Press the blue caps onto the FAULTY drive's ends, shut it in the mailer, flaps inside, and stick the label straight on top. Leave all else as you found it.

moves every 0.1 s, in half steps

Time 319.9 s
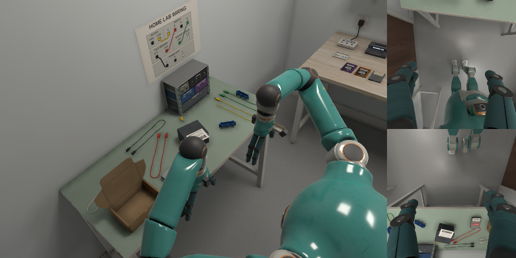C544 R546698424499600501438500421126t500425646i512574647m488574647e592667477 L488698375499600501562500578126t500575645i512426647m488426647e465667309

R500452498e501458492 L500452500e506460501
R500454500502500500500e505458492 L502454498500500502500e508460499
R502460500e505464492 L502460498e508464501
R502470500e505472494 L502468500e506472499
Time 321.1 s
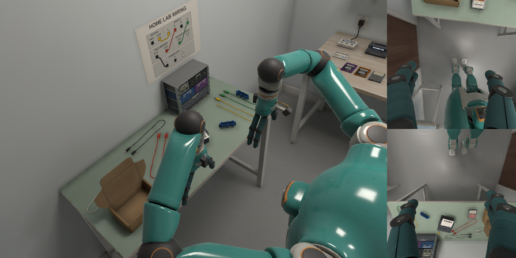C544 R546676424500600501438501421126t500425646i512574647m488574647e597646471 L488676375499600501563500578126t500575645i512426647m488426647e471647307

R496506504498500498500e498510498 L496506504498500498500e502508504
hold
hold
hold
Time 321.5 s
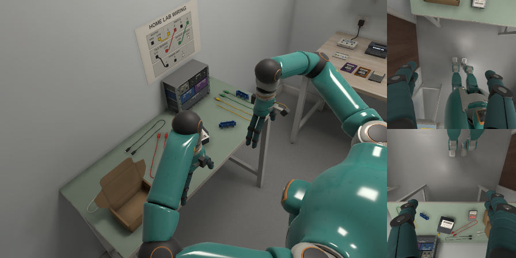C544 R545677425501600500438501421126t500425646i512574647m488574647e596648470 L488678375500600500562500578126t500575645i512426647m488426647e471648308

L502496498
B503498500
B512492498
B523485496
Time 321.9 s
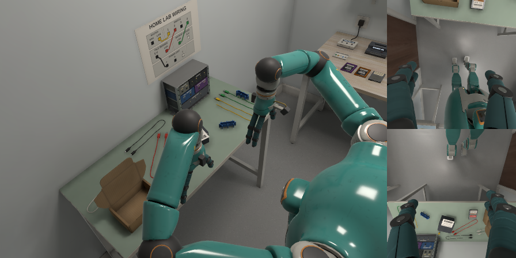C544 R545677427501600501438501422126t500425646i512574647m488574647e596648473 L487677378500600500563500578126t500575645i512426647m488426647e471648311

B535478495
B543472494
B549468493
B551467492
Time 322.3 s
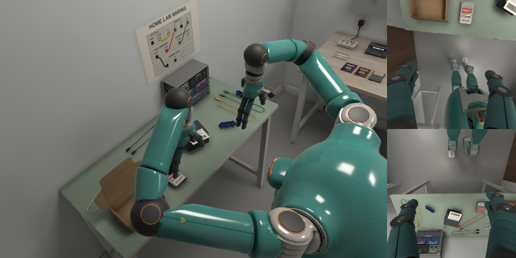C544 R539677451501600501436501423126t500425646i512574647m488574647e592648492 L480677403500600500564500577126t500575645i512426647m488426647e463648332

B551468492
B548470493
B542473494
B533479495
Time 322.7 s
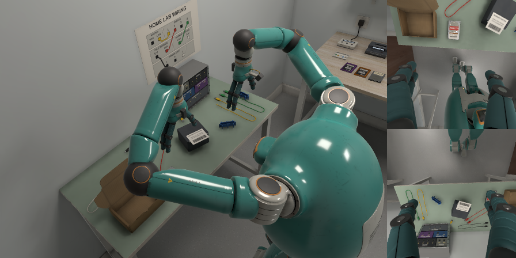C544 R533677475501600500435501424126t500425646i512574647m488574647e587648515 L473678428500600500566500575126t500575645i512426647m488426647e455648359

B522486497
B510493499
hold
hold
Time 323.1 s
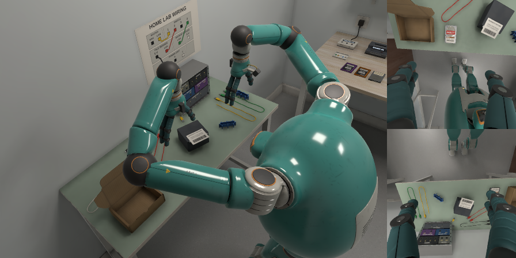C544 R533677479501600500435501424126t500425646i512574647m488574647e586648522 L473677432500600500566500575126t500575645i512426647m488426647e453648366

hold
hold
hold
hold
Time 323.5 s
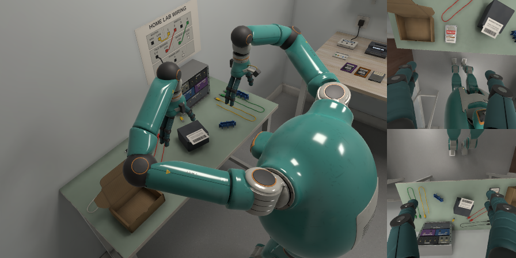C544 R533677479501600500435501424126t500425646i512574647m488574647e586648522 L472677432500600500566500575126t500575645i512426647m488426647e453648366

hold
hold
hold
R494512521498510502500t500501500i500499500m500499500e524492504
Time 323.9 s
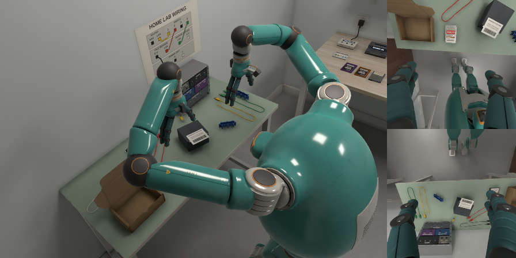C544 R532677479501600500434501425126t500425646i512574647m488574647e586647522 L473677432500600500566500575126t500575645i512426647m488426647e453648366

R489526547498524504500t500505500i500495500m500495500e550484507
R486542579497540508500e563496513
R483554603499552510500t500504500i500496500m500496500e561516516
R484568615499558506500t500504500i500496500m500496500e550532517
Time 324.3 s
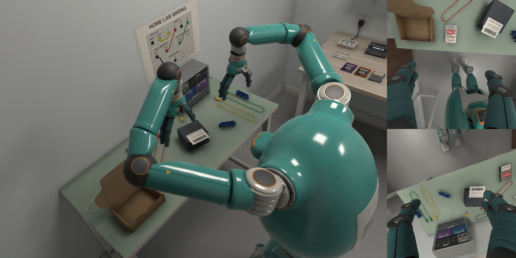C544 R529688497496600499414496450121t500430646i512568647m488568647e597648525 L473678432500600500566500575126t500575645i512426647m488426647e453648366

R488566615504556504500
R492564612508554505500t500502501
R499568610510552501500t500514503i500489502m500489502
R504568613512550499500t500503501i500498501m500498501
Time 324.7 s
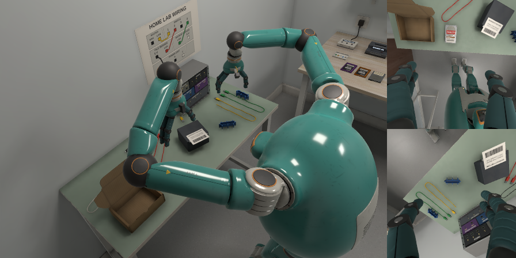C544 R528702522495600506401496487106t500438648i512561648m488561648e603654527 L473677432500600500566500575126t500575645i512426647m488426647e453648366

R507570611512548497500t500514502i500489502m500489502
R513568610515548495500t500494497i500505498m500505498
R517570608519546494500
R521570607521544492500i500507498m500507498
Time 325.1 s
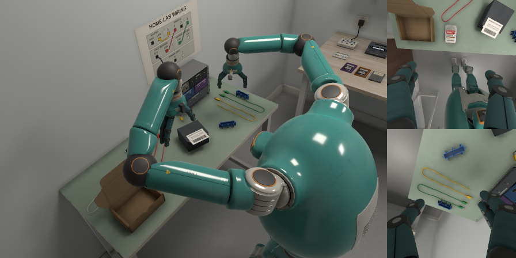C544 R531717546503598517402499522110t500436646i512563647m488563647e604660528 L473677432500600500566500575126t500575645i512426647m488426647e453648366

R525568605521542492500t500496499
R531568606523542488500
R535568604524540486500
R540568603526538485500
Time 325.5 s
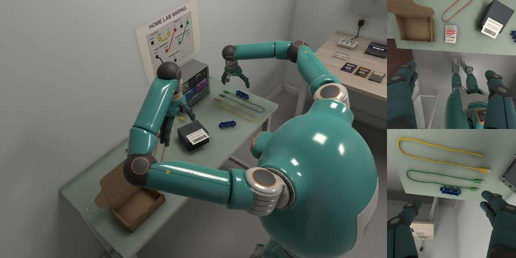C544 R538731569519594530414501551114t500434645i512565647m488565647e598668528 L473677432500600500566500575126t500575645i512426647m488426647e453648366

R544568599528536483500
R541576591528530483500
R537580574524524484500
R522572542515514490500
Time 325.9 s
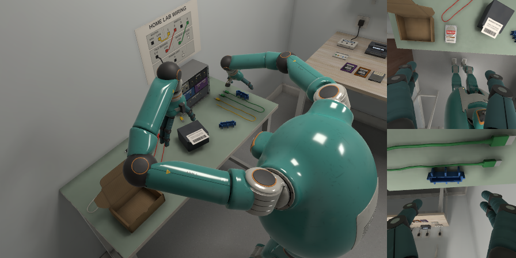C544 R547747587537584539427500568114t500434645i512565647m488565647e588679526 L473677432500600500566500575126t500575645i512426647m488426647e453648366

R507556515
R498532500
hold
hold
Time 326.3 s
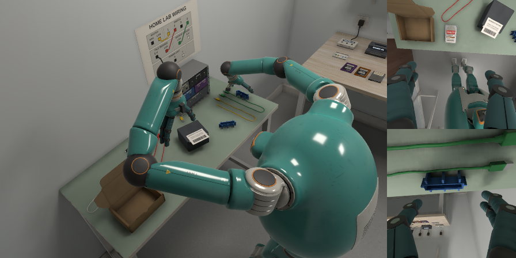C544 R547753588538583541427500569114t500434645i512565647m488565647e585684525 L473677432500600500566500575126t500575645i512426647m488426647e453648366

hold
R499504486498502500500t500505500i500496500m500496500e502492502
R501508474498504500500t500506500i500495500m500495500
R499516474
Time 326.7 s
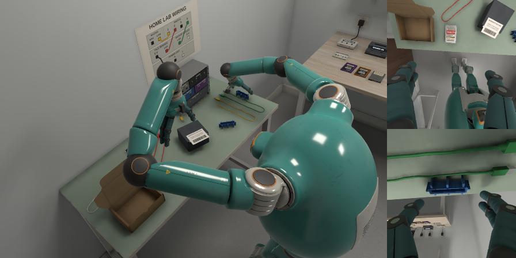C544 R547754585539583539428500570106t500439645i512561647m488561647e586683525 L473677432500600500566500575126t500575645i512426647m488426647e453648366

R500528482500502500500i500495500m500495500
R499532490t500502500i500495500m500495500
R500528496i500495500m500495500
R500520500t500502500i500495500m500495500
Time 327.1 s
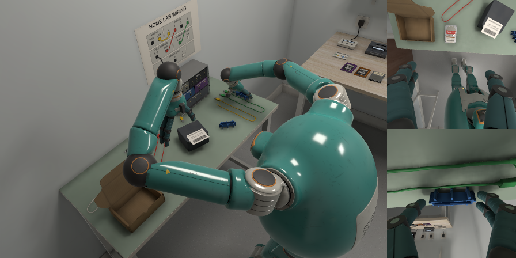C544 R548760583539583539429500570098t500441646i512556647m488556647e585686525 L473677432500600500566500575126t500575645i512426647m488426647e453648366

R500512500t500503500i500495500m500495500
Rt500503500i500495500m500495500
R500502500t500504500i500495500m500495500
Rt500504500i500495500m500495500
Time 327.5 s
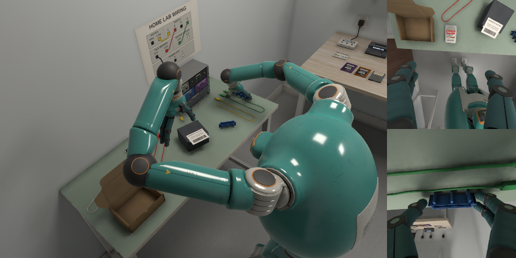C544 R547761583539583539429500570089t500445645i512551646m488550647e585687524 L473677432500600500566500575126t500575645i512426647m488426647e453648366

Rt500504500i500495500m500495500
Rt500504500i500495500m500495500
Rt500504500i500494500m500495500
Rt500499500m500495500
Ri500499500m500495500
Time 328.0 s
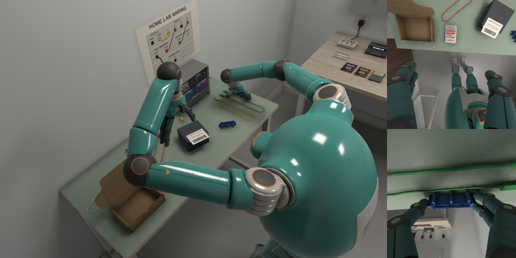C544 R547761583539583539429500570083t500447645i512548646m488545647e585687524 L473677432500600500566500575126t500575645i512426647m488426647e453648366

Rm500495500
Rt500503500i500499500m500499500
Rt500507500i500496500m500498500
Rt500511500i500493500m500496500
Rt500512500i500491500m500493499
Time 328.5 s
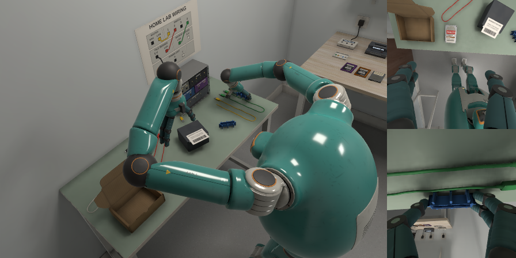C544 R547761583539583539429500570081t500448645i512548646m488544647e585687524 L473677432500600500566500575126t500575645i512426647m488426647e453648366

R500500500m500492499
Rt500511500i500492500m500489499
hold
hold
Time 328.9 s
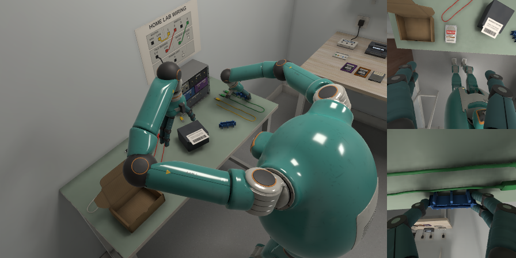C544 R547761583539583539429500570079t500449645i512546646m488544646e585687524 L473677432500600500566500575126t500575645i512426647m488426647e453648366

R500472500498496500500
R498446496496488498500
R492440483491466491500
R488454465486442482500
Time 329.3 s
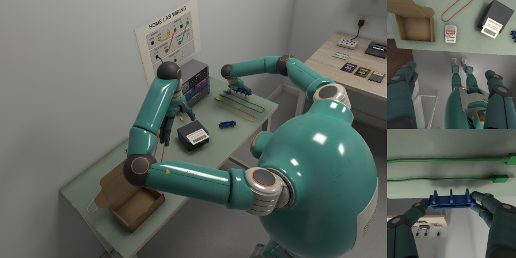C544 R547753581536584541421505561079t500449645i512545646m488544646e589681526 L473677432500600500566500575126t500575645i512426647m488426647e453648366

R484464458484428478500e537458510
R484474456484426476500e529462507
R485480454487428474500
R485486454489428473500
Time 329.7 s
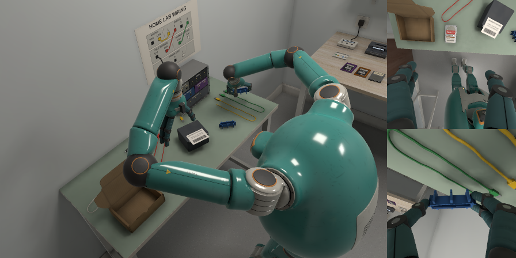C544 R543747572526583549404525510079t500449645i512545646m488544646e597673528 L473677432500600500566500575126t500575645i512426647m488426647e453648366

R482484458491428473500
R484486458491430471500
R486490458493430469500
R486490458497430470500
